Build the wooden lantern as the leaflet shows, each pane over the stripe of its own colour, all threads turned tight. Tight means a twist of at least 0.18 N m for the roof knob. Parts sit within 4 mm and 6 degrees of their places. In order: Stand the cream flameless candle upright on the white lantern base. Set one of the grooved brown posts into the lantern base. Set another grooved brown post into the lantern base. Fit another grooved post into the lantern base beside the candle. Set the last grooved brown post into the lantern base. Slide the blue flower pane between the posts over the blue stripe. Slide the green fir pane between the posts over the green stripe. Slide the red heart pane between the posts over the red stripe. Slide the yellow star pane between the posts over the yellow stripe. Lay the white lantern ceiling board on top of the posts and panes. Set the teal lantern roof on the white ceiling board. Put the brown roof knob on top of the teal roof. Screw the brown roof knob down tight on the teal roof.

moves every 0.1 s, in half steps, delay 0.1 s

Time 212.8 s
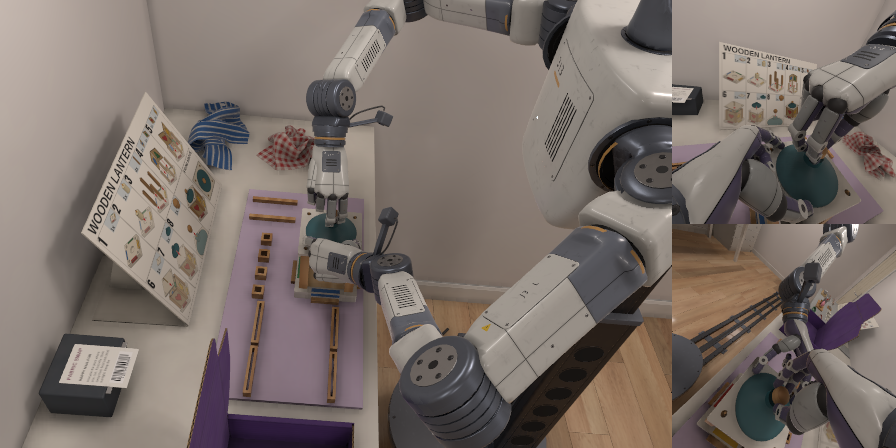C546 R513696445500600500502500400016t512531624i526561625m505563625r490540559l479540554e546623537 L513708435504563577600503493055t523500624i519404626m507456573r490459565l478460558e542641323

R496502502500534500500
R494502501500522500500t510530487i495484494m500484493r500501498l500501499
R496502499500510500500
hold
R496502502
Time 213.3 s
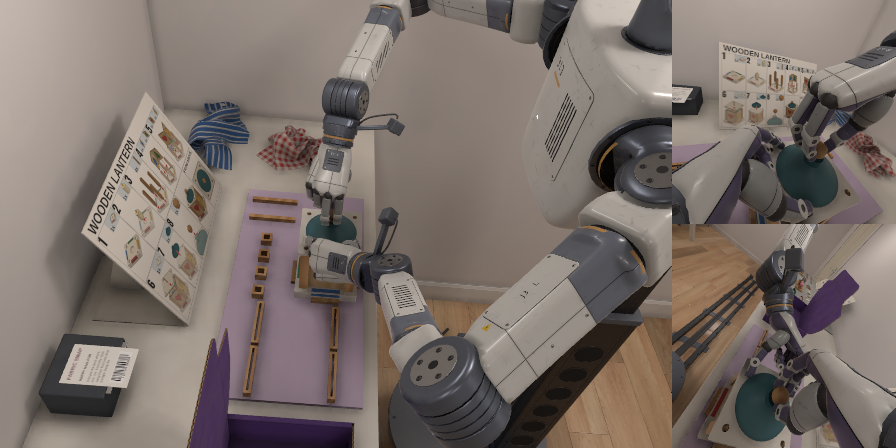C546 R513696445499600500479500402016t512531624i524562625m506562625r490542556l478541551e548621539 L513708435504563577600503492055t523500624i519404626m507456573r490459565l478460558e542641323

hold
R496502502498510499500t511531487m500485494r500501499l500501499
R496502502498526499500
R496502502500528500500e504496505
R496502502500518500500
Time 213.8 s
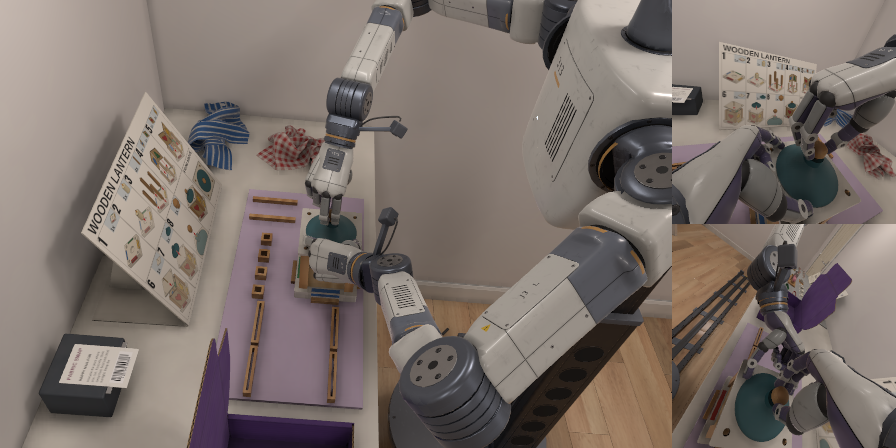C546 R513696445500600499469499405017t513531624i524562625m506562625r490543556l478542550e549622540 L513708435504563577600503492055t523500624i519404626m507456573r490459565l478460558e542641323

hold
R494502501
Rt512531487m499485493
hold
R496502502501508498500
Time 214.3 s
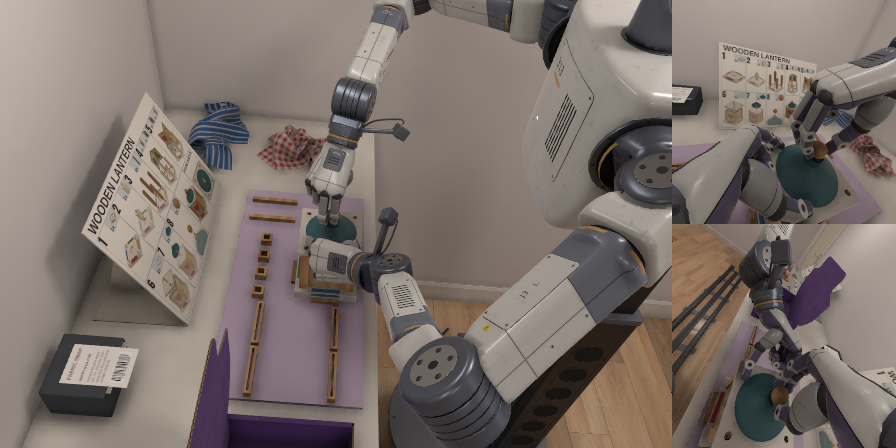C546 R513696445500600500465499406017t513530624i524562625m506562625r490543555l478542550e549621540 L513708435504563577600503492055t523500624i519404626m507456573r490459565l478460558e542641323

R496502502501514498500
hold
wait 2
Rt504517495i498491497m500492497
R494502501500502500500t499500500i500499500m500499500
Rt500498500i500502500m500502500
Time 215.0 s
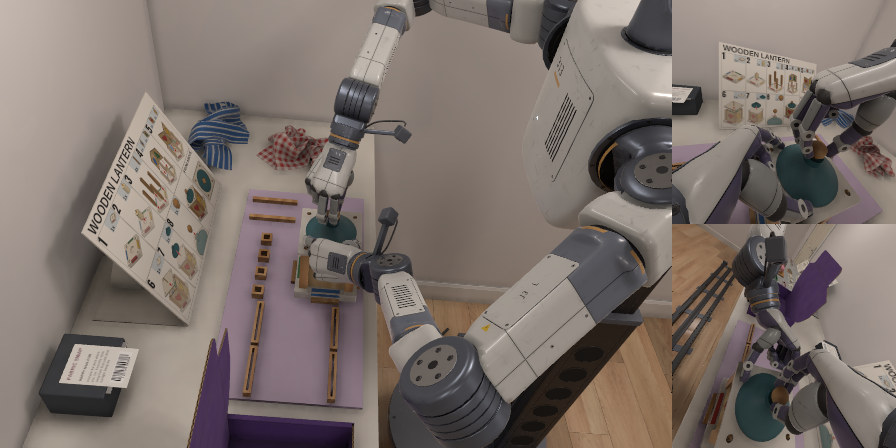C546 R513696445500600500460500408018t516530624i524562625m506563625r490543555l478542550e549622541 L513708435504563577600503492055t523500624i519404626m507456573r490459565l478460558e542641323

R496502502t501497500i500504500m500504500
Rt501492500i500509500m500509500r500499502l500499501
Rt500493500i499509500r500498506l501498505
Rt499496500i499505500m500504500r500499504l500499504
Rr500499503l500500504
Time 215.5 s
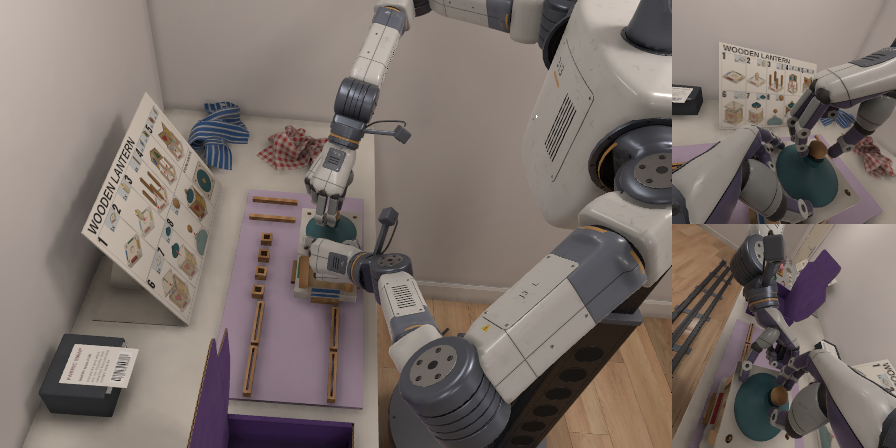C546 R513696445500600500459500409035t516522624i524571626m506571626r490541558l478541552e549622541 L513708435504563577600503492055t523500624i519404626m507456573r490459565l478460558e542642323

Rt499501500i500499500r500499505l501499504
hold
R497500500r500500504l501499503
hold
hold
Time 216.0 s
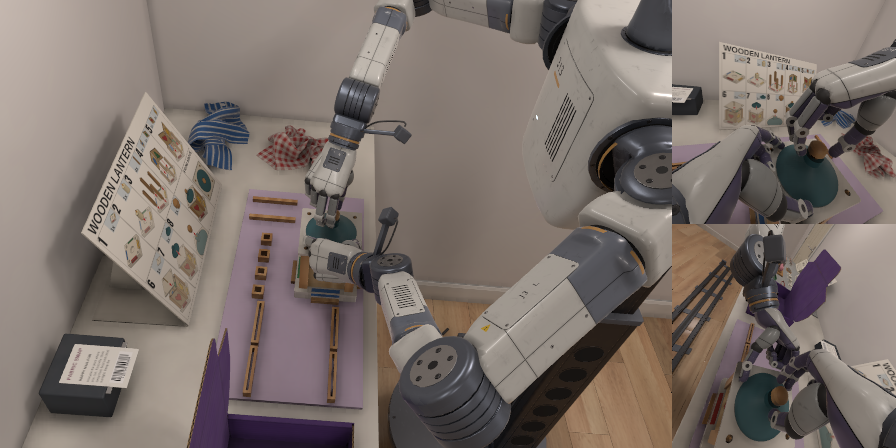C546 R513696445500600500459500409035t515522624i524572625m506572626r490540565l479539558e549622541 L513708435504563577600503492055t523500624i519404626m507456573r490459565l478460558e542642323

hold
R499504502500474500500i500499500e486470492
R499504502500448500500
R494502501500434500500e484498484
R497502500500442500500
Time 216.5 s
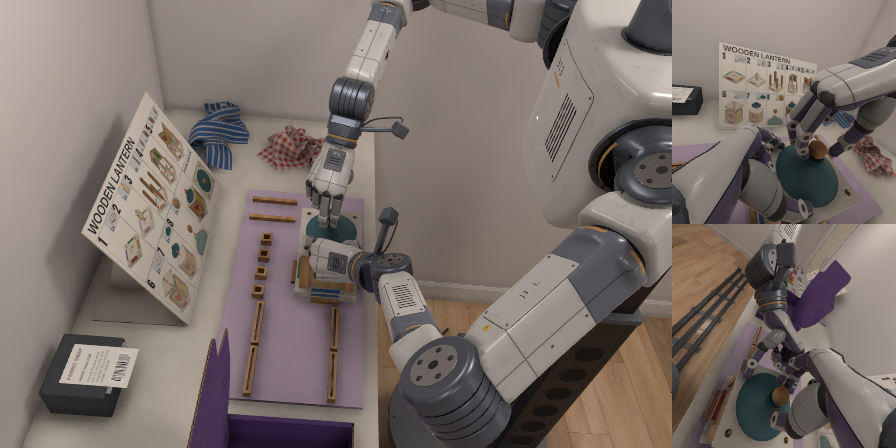C546 R514696445500600500475500403035t515522624i524571625m506572626r490540566l479539559e547618539 L513708435504563577600503493055t523500624i519404626m507456573r490459565l478460558e542642323

R499502502498466499500e499528492
hold
R497502500500498500500
R497502500
hold
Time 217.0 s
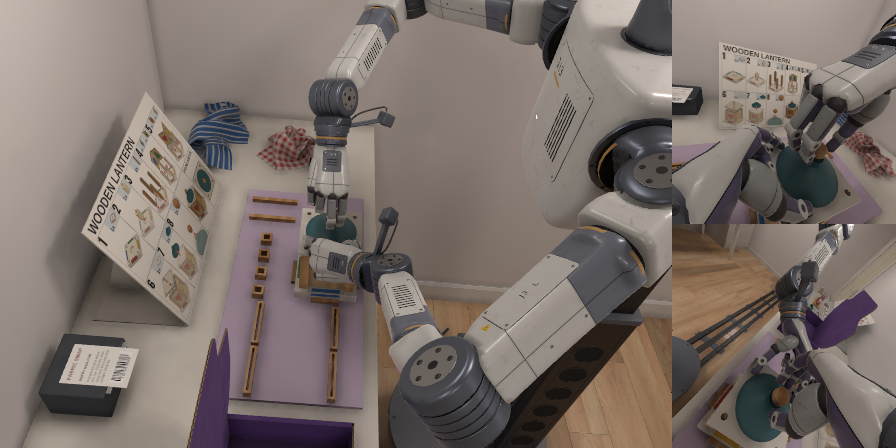C546 R514696445500600500501500400035t515522624i524571625m506572626r490540566l479539559e546622537 L513708435504563577600503493055t523500624i519404626m507456573r490459565l478460558e542642323

R496502502t500504500i500496500m500496500
Rt500505500i500495500m500494500
R493500503498502499500t500505500i500495500
Rt500505500i500495500m500494500
Rt500504500i500495500m500494500
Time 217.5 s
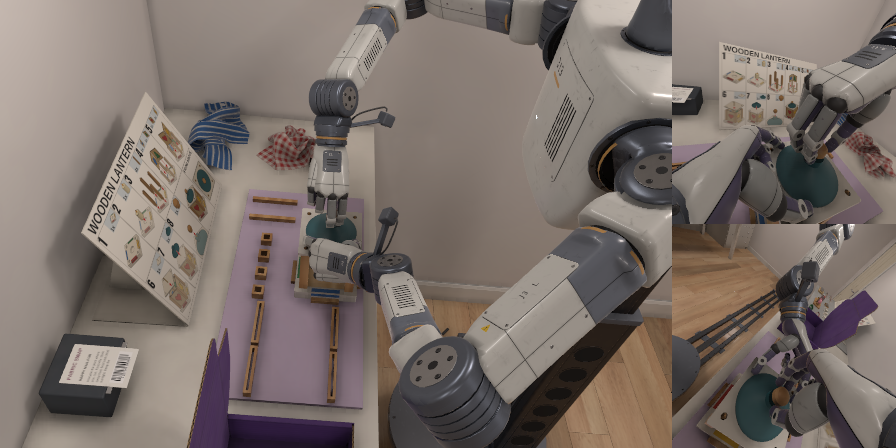C546 R513696445500600500501500400025t515526624i524566625m506567626r490540566l479539559e546622537 L513708435504563577600503493055t523500624i519404626m507456573r490459565l478460558e542642323

R497502500500502500500t500505500i500499500m500494500
Rt501509498i499495499m500496498
R499504502501504498500t502521493i498490496m499491495r500500497l500500498
R499504502501504498500t502523491i498488496m499490494
R497502500500508500500t503524492i499487496m499488495r500500497l501500497
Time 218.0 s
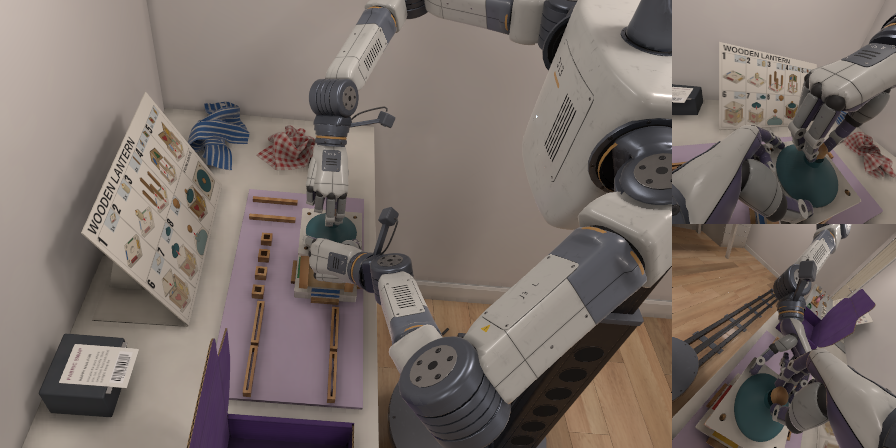C546 R513696445500600500499500400019t515529625i523564626m506563625r490540565l479539559e546622538 L513708435504563577600503492055t523500624i519404626m507456573r490459565l478460558e542642323

R497500500500512500500r500500497
R497500500500520500500t503524492i498487496l501501498
R497502500498526499500t503525491r500500497l500500498
R496502502498530499500t504526491m500488495l500500498
R496502502500532500500t506527489i498487495m500487494r500500497l500500498
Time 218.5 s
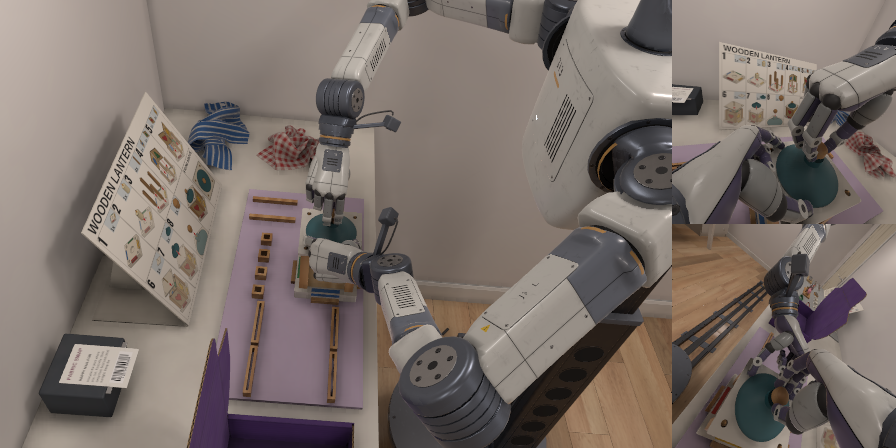C546 R513696445500600500486500401017t513530624i524562625m505562625r491540560l479540555e547621539 L513708435504563577600503492055t523500624i519404626m507456573r490459565l478460558e542642323

R496502502500532500500t508530488i497485495m500485494l500501498
R496502502500530500500t509532486i497484494m500484492r499501498l500501498
R496502502500522500500
Rr500501499l500501499
Rt511531487m498483492r500501499
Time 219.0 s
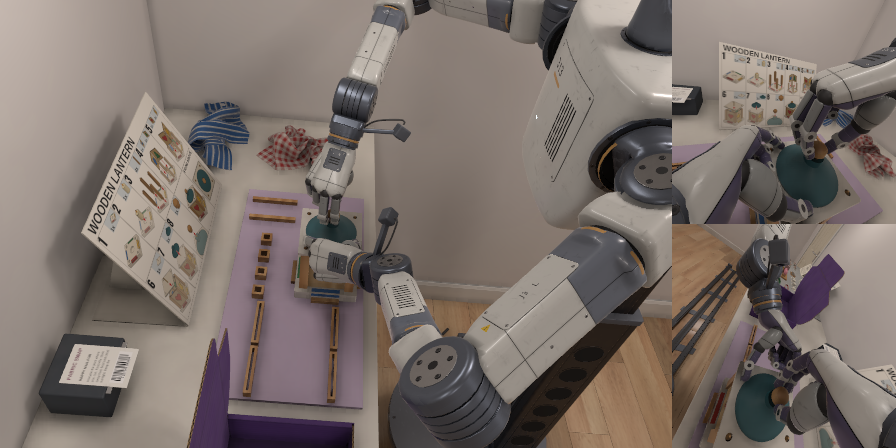C546 R513696445500600500462500408016t510531624i525562625m507563625r490541557l479540552e549621541 L513708435504563577600503492055t523500624i519404626m507456573r490459565l478460558e542642323

hold
Rt512531487r500502499l500501499
R496502502500508500500
R494500501500522500500t513531487i495483494
R493500503500530500500
Rt514532486i496482493m500485493
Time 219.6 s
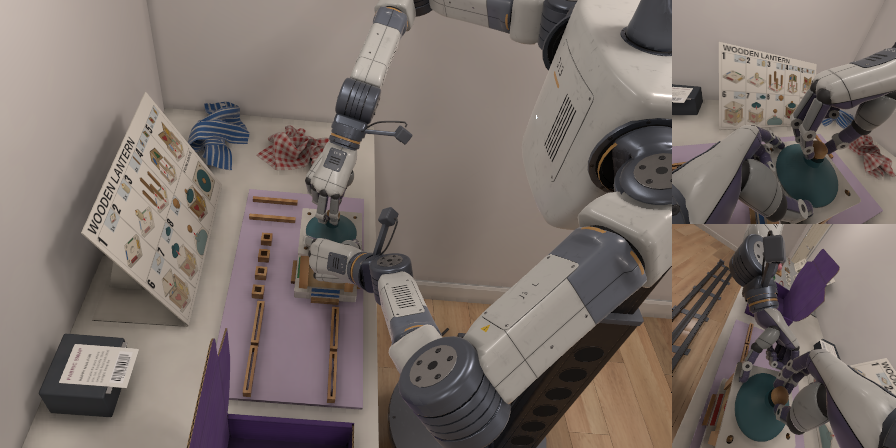C546 R513696445500600500455500411016t511531624i525562625m506561625r490543556l478542551e550622541 L513708435504563577600503492055t523500624i519404626m507456573r490459565l478460558e542642323

R499500502500508500500m500489495
Ri496480492m500492497
Ri495478491m499495498
R497502500
hold
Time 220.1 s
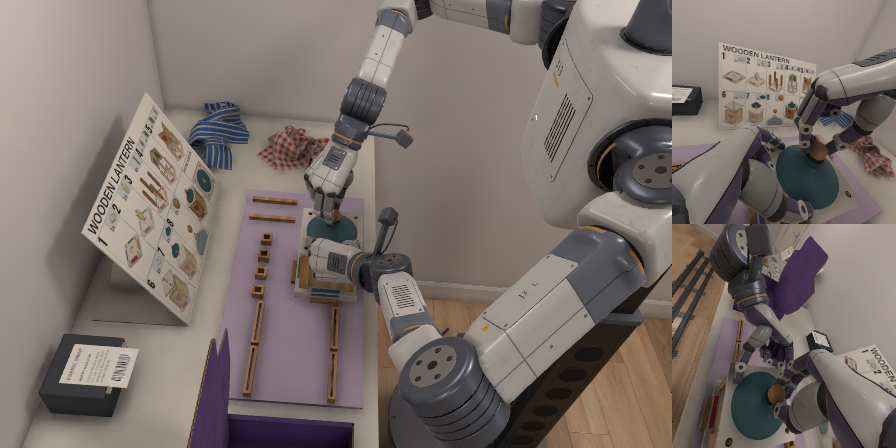C546 R512696446499600500447499415013t515532624i523565626m506555623r490543556l478542551e551624542 L513708435504563577600503492056t523502624i519405626m507456573r490459565l478460558e542642323

hold
R500500500m501497499
R497502500
hold
hold
hold
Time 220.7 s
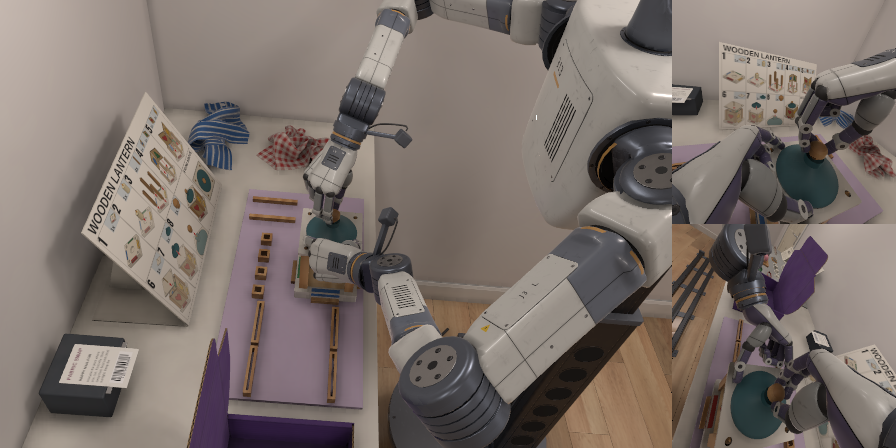C546 R512696446499600500447499415012t516532624i524565626m506554623r490543556l478542551e551624542 L513708435504563577600503492056t523501624i519405626m507456573r490459565l478460558e542642323

Rt507530486i497476490m499499499
R501500498t504517494i498486496
R505500496t500501500i499498500m500501501
R507500493t500498500i499502500m501503501
Rt501496500i500503500m501505501
Rt501492500i500508499m501514501r500499502l500499501
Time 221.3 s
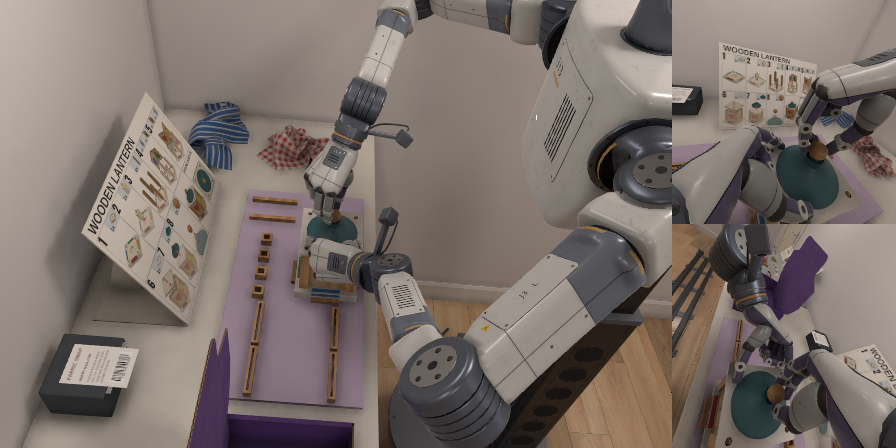C546 R512696446499600500447499415016t515530624i524567626m506554623r490543556l478542551e551624542 L513708435504563577600503492056t523502624i519405626m507456573r490459565l478460558e542642323

Rt500490500m501517502r500498504l500498504
Rt499493500i500502499m500517501r500499503l501497504
Rt499498500m500508501r500499506l501499505
Rm499500501
Rl500500503
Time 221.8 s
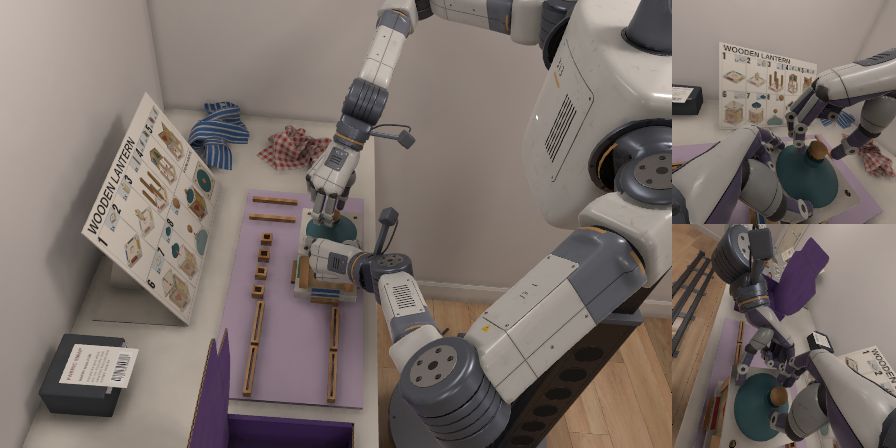C546 R513695445500600500447500415038t515521624i524573625m507575625r490541562l479539556e550624541 L513708435504563577600503493055t523501624i519404626m507456573r490459565l478460558e542642323

Rr500500502
Rm500499500r500500502l500500502
R496500502
hold
Rr500499501
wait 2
R500504500501474498500t500502500i500499500m500499500e485466494
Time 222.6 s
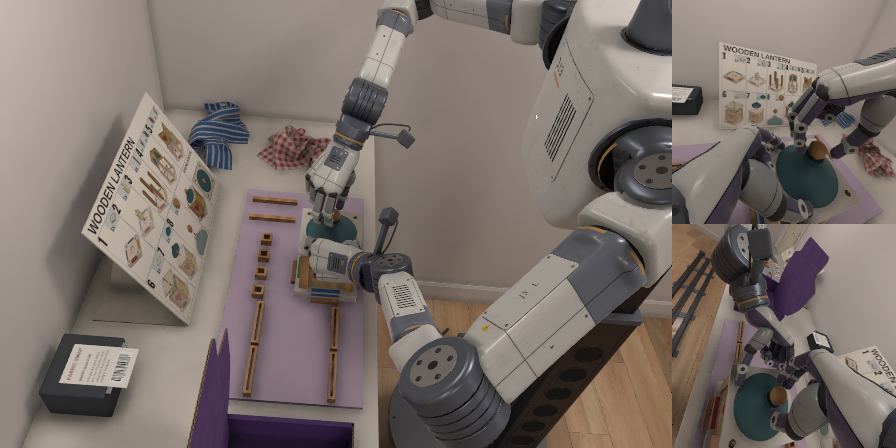C546 R513695445500600500447500415036t515521624i524572625m506572625r491540566l478540559e551624542 L513708435504563577600503493055t523501624i519404626m507456573r490459565l478460558e542642323

R500504500501448498500t500506499i500497499m500497499r500501498l501500499
R496502499500436500500t500502500i500499500m500499500r499500500l500499500
R496502499500442500500t500499500m500501500
R497502500500466500500r500500501l500500501
R499502502498486499500
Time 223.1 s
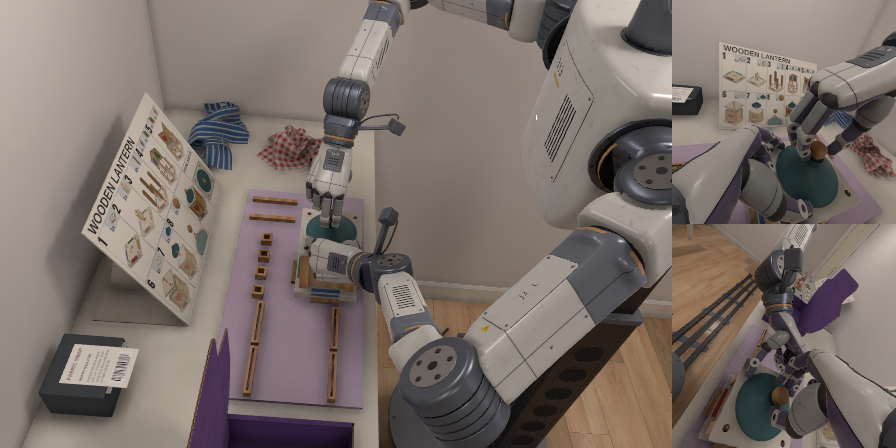C546 R514696445500600501483501402032t515524624i524571625m506571625r490540566l478539559e546617538 L513708435504563577600503493055t523501624i519404626m507456573r490459565l478460558e542642323

hold
hold
R494502501500502500500t500501500i500498500m500498500
R493500500t500504500i500495500m500495500
R496500499500502500500
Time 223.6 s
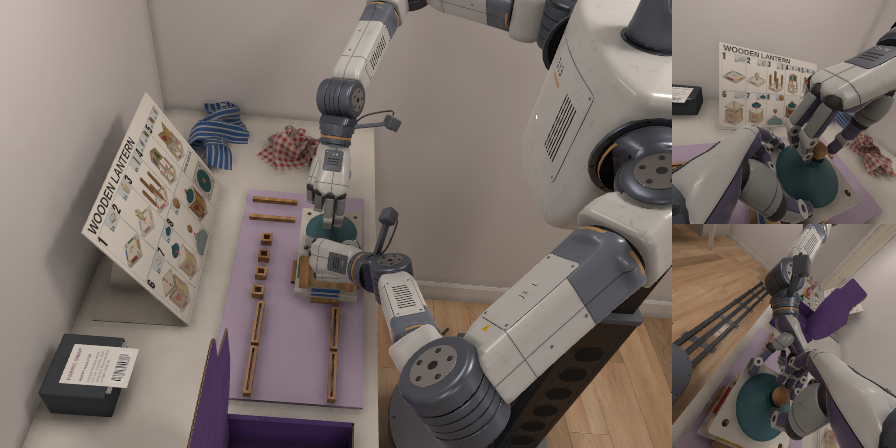C546 R514696445500600500488500401033t515523624i524571625m506571625r490540566l479539560e546618538 L513708435504563577600503493055t523501624i519404626m507456573r490459565l478460558e542642323

Ri500495500m500495500
R497502500500502500500t500503500i500495500m500495500
Ri500495500m500495500
R496502502500504500500t500503501i500499500m500495500
R496502502500504500500t500504499i499497499m500498499
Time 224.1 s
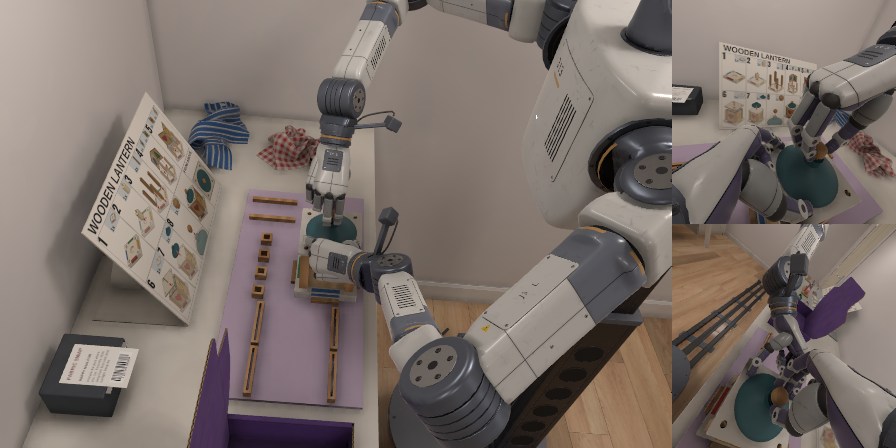C546 R513696445500600500487500401022t515527624i524564626m506564625r490540566l479539560e546617538 L513708435504563577600503493055t523501624i519404626m507456573r490459565l478460558e542642323

R498502503498508499500t501517495i498491497m500493496r500500497l500500498
R498502503498514499500t502527490i498486495m500488494l501500497
R496502502500522500500r500500497
R496502502500528500500i498485495m499486494r500500497l501501497
R497502500500530500500t504525491r500500497
